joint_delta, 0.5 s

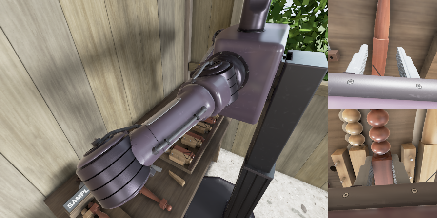R joints 79 52 -124 127 -57 -30 -21, 263 -191 882, 0 0 -100, 0 -100 0, 29. L joints 70 81 -110 114 -53 -18 117, 308 365 867, 0 1 -100, 0 100 1, 47. Torso joints 847. Base. Camera -32 596 1546, 48 -65 -59, -83 -56 -6

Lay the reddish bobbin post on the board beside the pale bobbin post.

R484491497472521499478471 L500500500500500500500500 B500500500
